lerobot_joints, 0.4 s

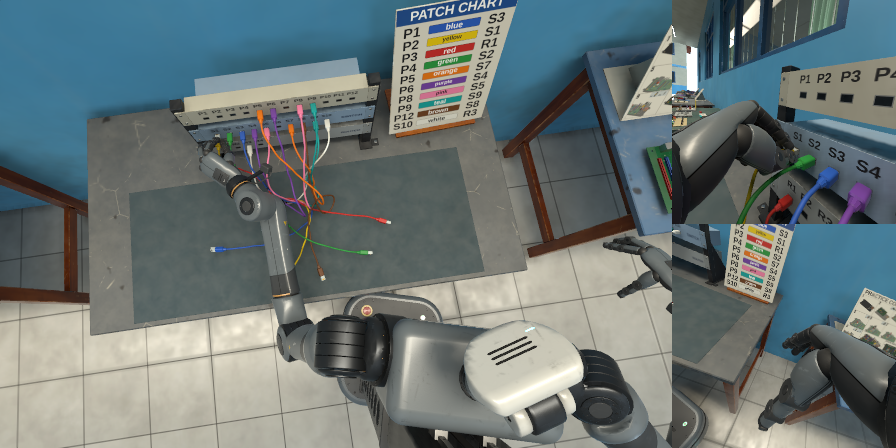R joints -52 50 53 138 97 -70 -3, 309 -420 224, -7 29 -95, 98 18 -2, 96, tips 17 -13 122, 29 106 123, 6 107 125, -18 107 121. L joints -9 20 20 102 -39 -36 106, 519 606 205, 80 27 -54, -2 -88 -47, 2, tips 19 -37 123, 24 -52 124, 6 -58 124, -14 -43 57. Torso joints 677. Base. Camera 127 240 1196, 21 3 -98, 12 -99 0
{"right_j1.pos": -52.4, "right_j2.pos": 50.3, "right_j3.pos": 52.9, "right_j4.pos": 138.2, "right_j5.pos": 97.0, "right_j6.pos": -69.9, "right_j7.pos": -3.5, "right_grip.pos": 100, "right_thumb_x.pos": 16.9, "right_thumb_y.pos": -12.8, "right_thumb_z.pos": 121.9, "right_index_x.pos": 29.1, "right_index_y.pos": 106.1, "right_index_z.pos": 123.5, "right_middle_x.pos": 5.6, "right_middle_y.pos": 107.1, "right_middle_z.pos": 124.6, "right_ring_x.pos": -18.0, "right_ring_y.pos": 106.9, "right_ring_z.pos": 121.0, "left_j1.pos": -9.3, "left_j2.pos": 19.6, "left_j3.pos": 20.3, "left_j4.pos": 101.8, "left_j5.pos": -39.2, "left_j6.pos": -36.0, "left_j7.pos": 105.8, "left_grip.pos": 2, "left_thumb_x.pos": 18.7, "left_thumb_y.pos": -36.9, "left_thumb_z.pos": 123.4, "left_index_x.pos": 23.9, "left_index_y.pos": -51.9, "left_index_z.pos": 124.3, "left_middle_x.pos": 5.6, "left_middle_y.pos": -58.4, "left_middle_z.pos": 124.1, "left_ring_x.pos": -13.5, "left_ring_y.pos": -42.8, "left_ring_z.pos": 56.6, "t1.pos": 677.1, "forward.pos": 0.0, "left.pos": 0.0, "turn_left.pos": 0.0}

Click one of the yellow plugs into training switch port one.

{"right_j1.pos": -52.3, "right_j2.pos": 50.5, "right_j3.pos": 52.7, "right_j4.pos": 138.2, "right_j5.pos": 96.8, "right_j6.pos": -69.8, "right_j7.pos": -3.3, "right_grip.pos": 100, "right_thumb_x.pos": 16.8, "right_thumb_y.pos": -12.7, "right_thumb_z.pos": 121.9, "right_index_x.pos": 29.1, "right_index_y.pos": 105.9, "right_index_z.pos": 123.5, "right_middle_x.pos": 5.6, "right_middle_y.pos": 107.0, "right_middle_z.pos": 124.6, "right_ring_x.pos": -18.0, "right_ring_y.pos": 106.8, "right_ring_z.pos": 121.1, "left_j1.pos": -7.4, "left_j2.pos": 19.7, "left_j3.pos": 20.2, "left_j4.pos": 99.6, "left_j5.pos": -39.9, "left_j6.pos": -35.6, "left_j7.pos": 106.0, "left_grip.pos": 0, "left_thumb_x.pos": 17.0, "left_thumb_y.pos": -51.7, "left_thumb_z.pos": 117.9, "left_index_x.pos": 23.9, "left_index_y.pos": -50.2, "left_index_z.pos": 123.2, "left_middle_x.pos": 5.6, "left_middle_y.pos": -46.7, "left_middle_z.pos": 118.4, "left_ring_x.pos": -13.5, "left_ring_y.pos": -42.9, "left_ring_z.pos": 56.7, "t1.pos": 677.1, "forward.pos": -0.1, "left.pos": 0.0, "turn_left.pos": 0.0}
